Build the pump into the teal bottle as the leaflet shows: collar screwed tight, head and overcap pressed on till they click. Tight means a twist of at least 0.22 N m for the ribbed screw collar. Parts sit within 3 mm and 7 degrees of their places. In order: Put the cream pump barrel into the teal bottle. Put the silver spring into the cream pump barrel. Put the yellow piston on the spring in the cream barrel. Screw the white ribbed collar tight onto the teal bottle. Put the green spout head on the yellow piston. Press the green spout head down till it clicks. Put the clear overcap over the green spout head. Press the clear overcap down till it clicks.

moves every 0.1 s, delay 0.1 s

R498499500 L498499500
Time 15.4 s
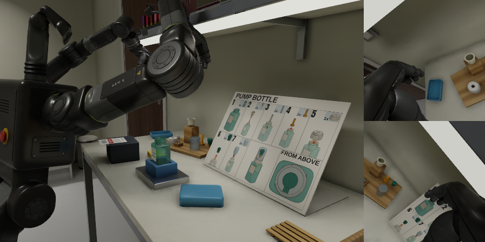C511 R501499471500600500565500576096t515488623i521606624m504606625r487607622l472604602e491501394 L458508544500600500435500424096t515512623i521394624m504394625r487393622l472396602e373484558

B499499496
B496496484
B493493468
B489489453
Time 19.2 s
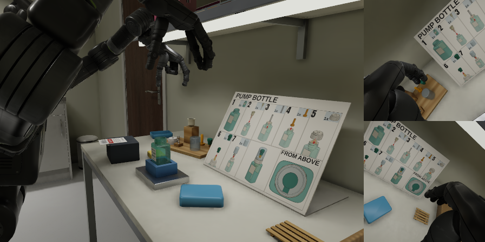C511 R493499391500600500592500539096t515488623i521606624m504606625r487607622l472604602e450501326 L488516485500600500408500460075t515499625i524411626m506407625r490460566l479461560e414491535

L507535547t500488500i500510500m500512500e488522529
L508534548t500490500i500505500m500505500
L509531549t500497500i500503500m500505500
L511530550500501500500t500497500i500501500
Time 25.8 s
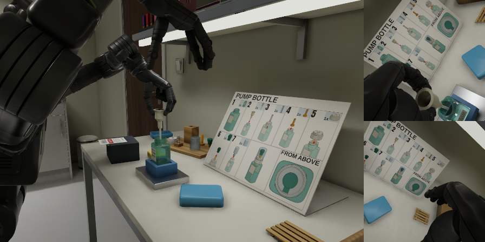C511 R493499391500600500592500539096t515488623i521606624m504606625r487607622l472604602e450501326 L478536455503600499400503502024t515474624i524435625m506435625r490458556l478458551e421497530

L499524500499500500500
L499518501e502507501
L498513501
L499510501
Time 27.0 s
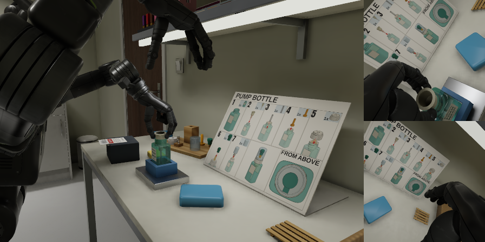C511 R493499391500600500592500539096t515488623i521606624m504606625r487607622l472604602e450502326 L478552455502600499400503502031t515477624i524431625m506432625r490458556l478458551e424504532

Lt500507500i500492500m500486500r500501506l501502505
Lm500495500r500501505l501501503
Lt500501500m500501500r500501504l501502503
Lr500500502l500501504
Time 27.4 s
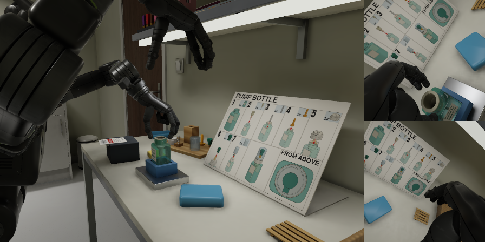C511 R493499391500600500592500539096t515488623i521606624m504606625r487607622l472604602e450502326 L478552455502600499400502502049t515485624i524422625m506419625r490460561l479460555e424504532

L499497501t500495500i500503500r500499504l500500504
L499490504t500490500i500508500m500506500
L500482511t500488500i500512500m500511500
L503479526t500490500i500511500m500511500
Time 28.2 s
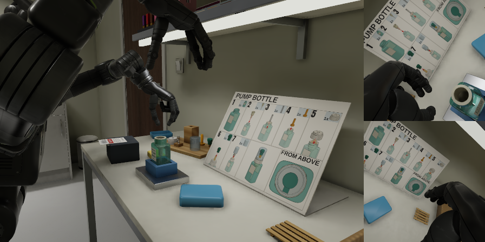C511 R492499391500600500592500539096t515488623i521606624m504606625r487607622l472604602e450501326 L481545475502600499400502502021t515472624i524436625m506435625r491459566l479461559e413505545

L508515558t500499500i500501500m500501500r499500500l500500501e475518528
L508519557t500496499i500502500m500503500r500500499l501500500
L508521556t501493498i500503499m500504499r500500497l501500497
L507521557501500501500t500501500i500499500m500499500r500500501l500501500
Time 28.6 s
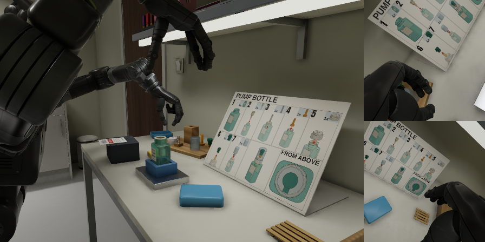C511 R493499391500600500592500539096t515488623i521606624m504606625r487607622l472604602e450502326 L484551496501600499400501502017t515469624i524438625m506436625r490460566l479461559e405512554

L506522556m500499501l500500501
L507522555t499505502i500497501r500500502l500500502e483516512
L507521553500499500500e484513510
L506517545e488510507
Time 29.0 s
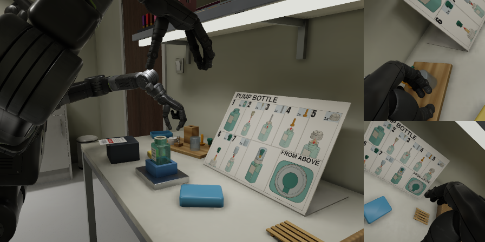C511 R492499391500600500592500539096t515488623i521606624m504606625r487607622l472604602e450502326 L488561520500600500400500502018t515469624i524437625m506436625r490460566l479461559e396520561

L505514535
L502507519
L500502507
hold
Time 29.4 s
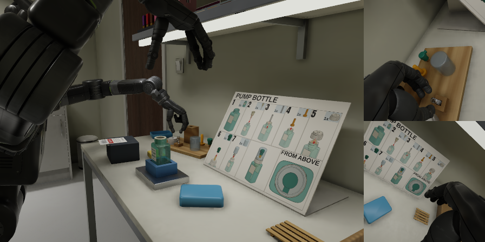C511 R493499391500600500592500539096t515488623i521606624m504606625r487607622l472604602e450502326 L490567535500600500400500501019t515470625i523436625m506436625r490460566l479461559e392523563

hold
hold
hold
L500506499
L501513499
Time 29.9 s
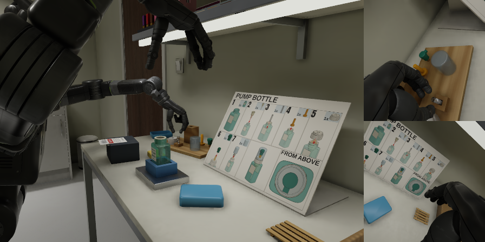C511 R493499391500600500592500539096t515488623i521606624m504606625r487607622l472604602e450502326 L490567535500600500400500501019t515470625i523436625m506436625r490460566l479461559e392523563

L500514500
L499510501t500496500i500503500m500503500
L499506500t500494500i500505500m500505500
L499503500t500494500i500505500m500505500
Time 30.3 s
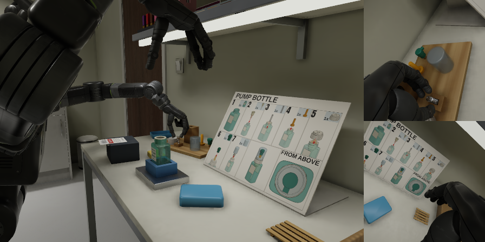C511 R493499391500600500592500539096t515488623i521606624m504606625r487607622l472604602e450502326 L491572535500600500400500501017t515469625i524437626m506437625r490460566l479461559e393526563

Lt500494500i500506500m500505500
Lt500495500i500506500m500505500
Lt500495500i500506500m500505500
Lt500498499i500502499m500501499
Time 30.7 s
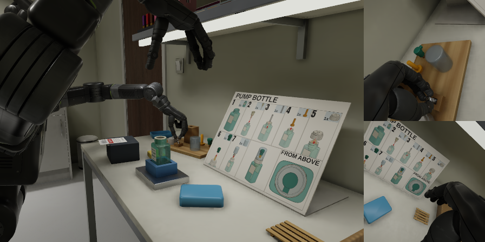C511 R493499391500600500592500539096t515488623i521606624m504606625r487607622l472604602e450502326 L491573535500600500400500501003t515462625i524444626m506443626r490460566l479461559e393526563

L499497500t501493497i499502498m500502498r500500499l500500499
L499487499t501489496i499504498m500504498r500500497l500500497
L498475495t501488496i499505498m500505498l501500497
L496466484500500499500i499506498r500500497
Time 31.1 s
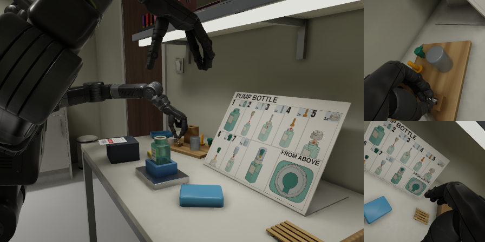C511 R493499391500600500592500539096t515488623i521606624m504606625r487607622l472604602e450502326 L491570534500600500400500501001t515460624i524445625m506444625r490460564l479461557e393524563

L493462471m499506498r500500497l501499498e506481495
L491463457500501499500i498506498m499506497l500500498e510478492
L490466448r500500497l500500498e514478489
L489471443500500499500l500500498e516478487
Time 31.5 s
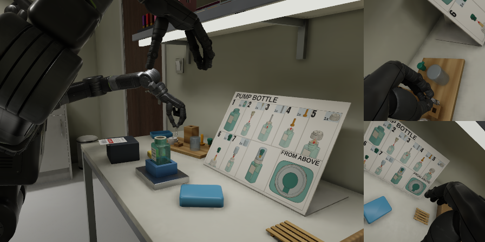C511 R492499391500600500592500539096t515488623i521606624m504606625r487607622l472604602e450502326 L489557523501600500400501501000t515459624i524445625m506445625r490460561l479460555e395518561

L488474441500500498500m500504498r500500497l500499498
L487478440
L487479439500500499500
L487481438500500499500r499499499l500499499
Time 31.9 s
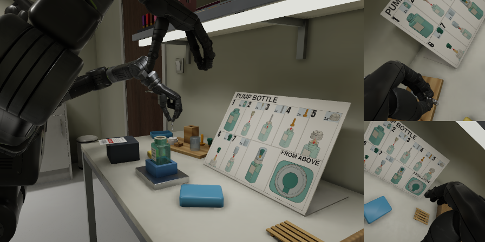C511 R493499391500600500592500539096t515488623i521606624m504606625r487607622l472604602e450502326 L484545495503600500400503501000t515459624i524445625m506445625r491460558l479460553e405508552

L488484439500500498500e525477469
L487489438
L487493440499500499500r500499499l500499499
L489500449
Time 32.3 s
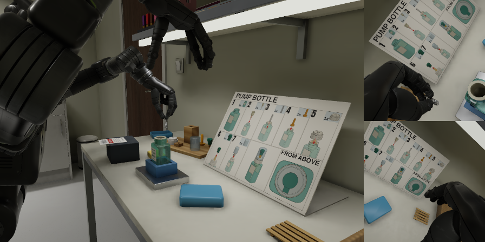C511 R493499391500600500592500539096t515488623i521606624m504606625r487607622l472604602e450501326 L480540472505600501400505501000t515459624i524445625m506445625r490459557l478459552e414500542

L492504461
L495504479500500499500r500498499
hold
L498499501
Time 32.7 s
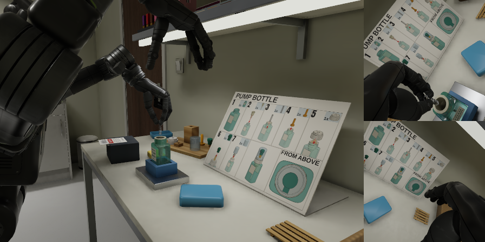C511 R493499391500600500592500539096t515488623i521606624m504606625r487607622l472604602e450501326 L477541455506600500400506501000t515459624i524445625m506445625r490458556l478458551e421498530

hold
L499500500
L500506501498500502500
L501512502496500503500
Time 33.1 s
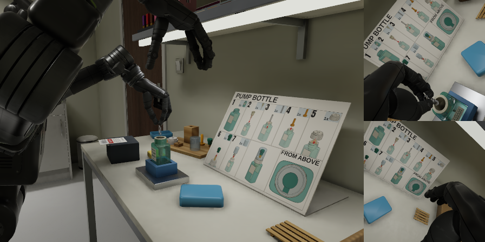C511 R493499391500600500592500539096t515488623i521606624m504606625r487607622l472604602e450501326 L477541455506600500400506501000t515459624i524445625m506445625r490457556l478458551e422499531

L500516502497500503500e502509504
L499516501e502506501
L498513501
L498511500
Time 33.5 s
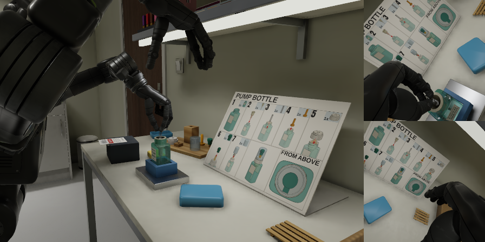C511 R493499391500600500592500539096t515488623i521606624m504606625r487607622l472604602e450501326 L477547455503600497400503501000t515459624i524445625m506445625r490457556l478458551e422501532

L499505500t501495498i499502499m500501499r500501502l500501501
L499503501t500505500i500495500m501495500r500503506l501502505
Lt500511500i501490500m501491500r500502508
Lt500512501i500490500m501491501r500501507
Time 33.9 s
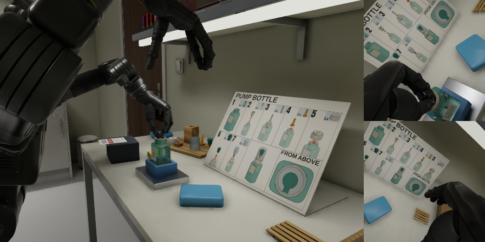C511 R493499391500600500592500539096t515488623i521606624m504606625r487607622l472604602e450501326 L477551455503600497400503501002t515460624i524444625m506443625r490458558l478459553e423503532

Li500494500l500500502
Lm500498500r500500502
Lt500501500l500500502
hold
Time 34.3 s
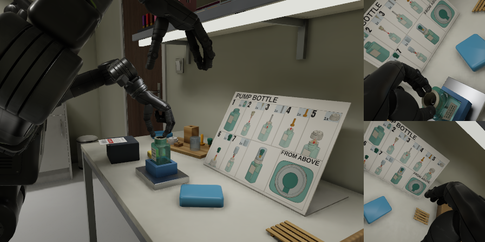C511 R493499391500600500592500539096t515488623i521606624m504606625r487607622l472604602e450501326 L477551455503600497400503501022t515472625i524434625m507434625r490459565l478460557e423503532

hold
Ll500500501
hold
Ll500501501
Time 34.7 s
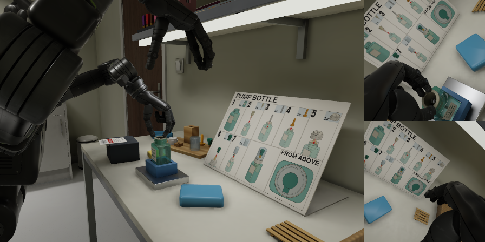C511 R493499391500600500592500539096t515488623i521606624m504606625r487607622l472604602e450501326 L477551455503600497400503501022t515472625i524434625m507435625r490459566l478460558e423503532

hold
hold
hold
hold
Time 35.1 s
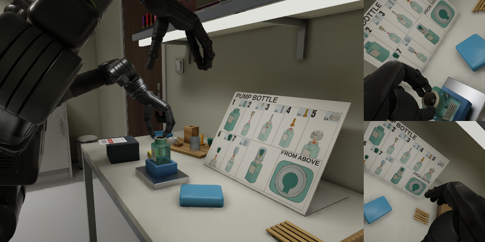C511 R493499391500600500592500539096t515488623i521606624m504606625r487607622l472604602e450501326 L477551455503600497400503501022t515472625i524434625m507435625r490459566l478461559e423503532

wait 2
L502490508500499500500t500499500
L507481518500498500500t500495499i500502500m500502500l501500500
L516479535500495500500t500499500
L522485548500493500500t500496499
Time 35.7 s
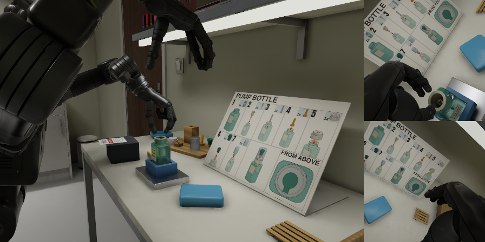C511 R493499391500600500592500539096t515488623i521606624m504606625r487607622l472604602e450501326 L479546460503600497400502499019t515469624i524435625m507436625r490459566l479461559e420502536

L526496556500491500500t500501500e486505520
L527506558501490500500e488507517
L527512557501490500500
L527516557501489500500
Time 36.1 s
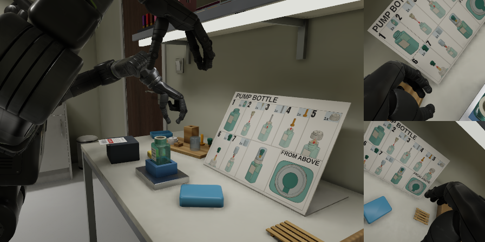C511 R493499391500600500592500539096t515488623i521606624m504606625r487607622l472604602e450502326 L489545481502600498401502487018t515469624i524436625m507436625r490459566l479461559e415504542

L527519556501489501500
L527520556501489501500
L527520555501489500500e501512503
L526520555500489500500e501512502
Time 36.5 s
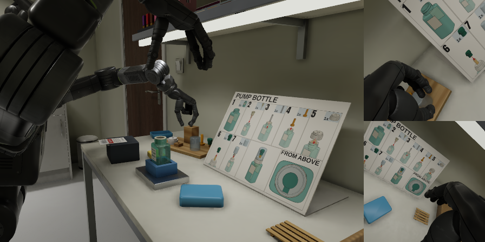C511 R493499391500600500592500539096t515488623i521606624m504606625r487607622l472604602e450502326 L503554507501600499405500470018t515470624i524436625m507436625r490459566l479461559e414512547

L526519555500490500500e504513499
L525519553501492500500
L522516546501493499500
L517513536501495499500
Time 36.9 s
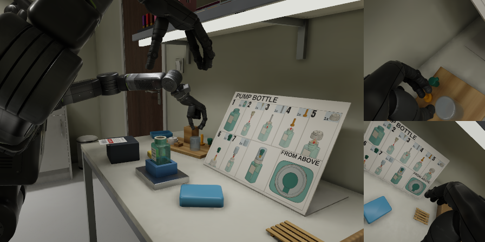C511 R493499391500600500592500539096t515488623i521606624m504606625r487607622l472604602e450502326 L513562528500600499409499459018t515470624i524436625m507436625r490459566l479461559e416517546

L510506520
L503501507
L499498500
hold
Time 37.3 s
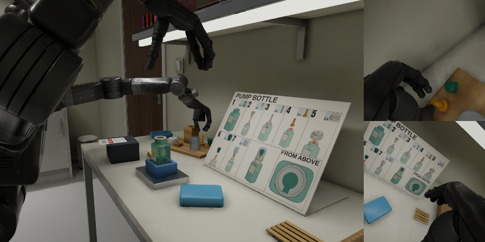C511 R493499391500600500592500539096t515488623i521606624m504606625r487607622l472604602e450502326 L518566538500600500411500455018t515470624i524436625m507436625r490459566l479461559e418520544

L499500500
L499507500500499500500
L498514500
L497515500
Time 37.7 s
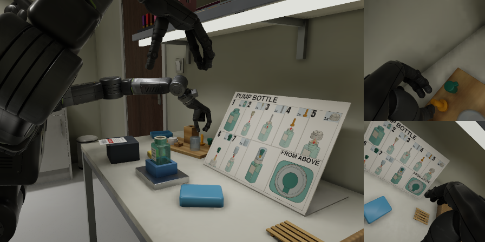C511 R493499391500600500592500539096t515488623i521606624m504606625r487607622l472604602e450502326 L518567538500600500411500454018t515470624i524436625m507436625r490459566l479461559e418521544

L498512501t500498500i500503500m500503500
L498507501t500496500i500505500m500505500
L499504501i500505500m500505500
Lt500496500i500505500m500505500
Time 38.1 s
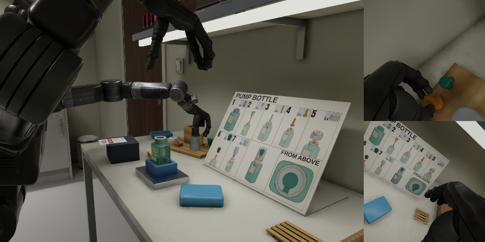C511 R493499391500600500592500539096t515488623i521606624m504606625r487607622l472604602e450502326 L518573538500600500411500454012t515467624i524440625m507440625r490459566l479461559e418524545

Lt500497500i500505500m500505500
Lt500497500i500505500m500505500
Lt500501500i500503500m500505500
L498497499t500496499i499502499m500501499
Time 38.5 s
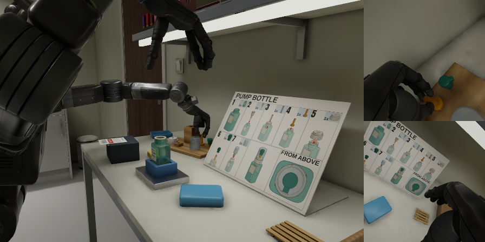C511 R493499391500600500592500539096t515488623i521606624m504606625r487607622l472604602e450502326 L518573538500600500411500454006t515465624i524444626m507445626r490459566l479461559e418524545

L497485497500501500500t501491497i499503498m499502498r500500498l500500498e500490499
L495470493500502500500t501490497r500500497
L490457483500504499500i499504499m500503499l501500497
L484454472500505499500m500503499r500500497
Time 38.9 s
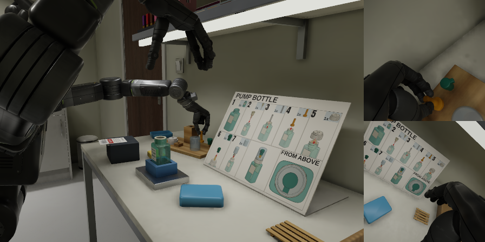C511 R493499391500600500592500539096t515488623i521606624m504606625r487607622l472604602e450502326 L517567536500600500411500455004t515464624i524444625m506446625r490459564l479461558e417520545

L479457463500506500500i498506498r500500497l501499498
L477464456500507500500t501492498i498507498m500504498r500500497l500500498e494477499
L475473451500507499500t501491497i499507497r500500497l500500498
L474478449500508499500t501490497i499507497l500500498
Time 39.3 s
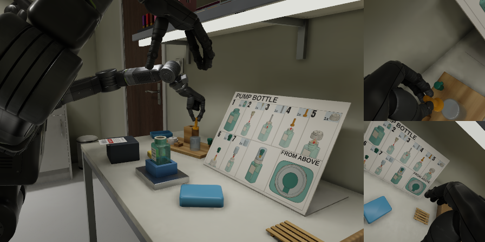C511 R492499391500600500592500539096t515488623i521606624m504606625r487607622l472604602e450502326 L509550521502600501407502463003t515464624i524444626m506446625r490459560l479460555e414511546

L473482448500508500500r500499497l500499498
L472484447500508500500i498506498l500499498
L472486445500508499500e504486489
L472487445500508499500r499499499l500499499e505483486
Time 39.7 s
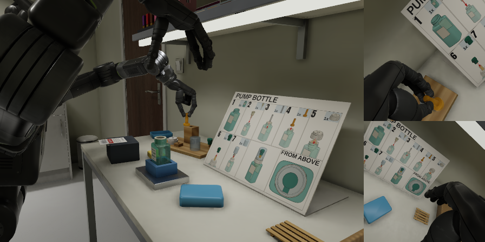C511 R493499391500600500592500539096t515488623i521606624m504606625r487607622l472604602e450502326 L499542499503600501404503474003t515463624i524445625m507446625r490459557l479460552e414505544

L472489446500508500500
L472492446499507500500
L473495447499507499500
L474500450500506499500
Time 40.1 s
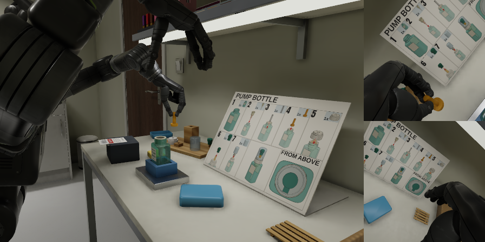C511 R493499391500600500592500539096t515488623i521606624m504606625r487607622l472604602e450502326 L487538475504600501401504485003t515463624i524445626m507446625r490458556l478459551e416499538

L477504456500505500500e512491477
L482506466500503500500
L489504482
L495502495
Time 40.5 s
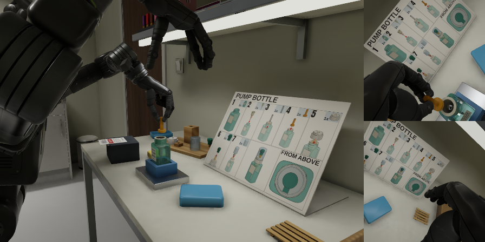C511 R492499391500600500592500539096t515488623i521606624m504606625r487607622l472604602e450501326 L477540455505600501400506492003t515463624i524445626m507446625r490458556l478459551e422495528

hold
hold
hold
L499499500
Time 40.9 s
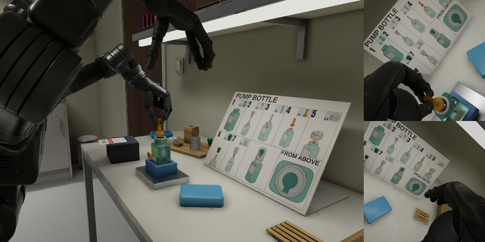C511 R493499391500600500592500539096t515488623i521606624m504606625r487607622l472604602e450501326 L477540455505600501400505492003t515463624i524445626m507446625r490458556l478459551e422496528

L499501500499500500500t501488496i498508497m499505498r500499499
L499504501498500499500
L499506502498500498500t502487496i498509497
L499507501
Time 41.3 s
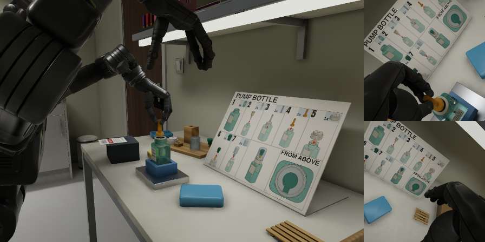C511 R493499391500600500592500539096t515488623i521606624m504606625r487607622l472604602e450501326 L477541455506600499400506492002t515463624i524445626m506447625r490457556l478459551e422496529

L499508500
L499508500
L499508501
L499511501
